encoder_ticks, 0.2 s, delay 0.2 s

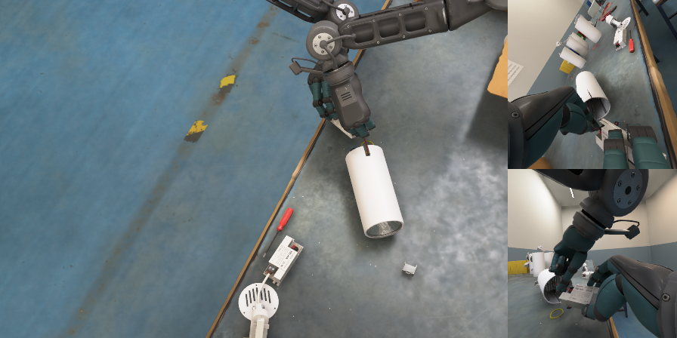R joints 35 -6 -106 69 -47 -78 151, 416 209 50, 61 53 -58, 79 -35 50, 34, tips 15 22 124, 24 71 126, 5 71 125, -10 43 56. L joints 37 43 -74 106 7 -102 87, 453 276 57, -14 36 -92, -83 -54 -9, 0, tips 10 -50 123, 19 -45 124, 6 -46 64, -10 -43 56. Torso joints 409. Base. Camera 1242 498 1352, -42 -27 -87, -42 90 -8
2442,1985,844,2829,1514,1160,3762,34,15,22,124,24,71,126,5,71,125,-10,43,56,2468,2539,1201,3250,2125,885,3043,0,10,-50,123,19,-45,124,6,-46,64,-10,-43,56,409,0,0,2048

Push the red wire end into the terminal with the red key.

2442,1985,844,2830,1512,1160,3765,19,19,50,115,22,56,122,5,58,121,-10,43,56,2467,2540,1201,3250,2126,887,3043,0,16,-61,119,20,-33,118,6,-45,63,-10,-43,56,409,0,0,2048
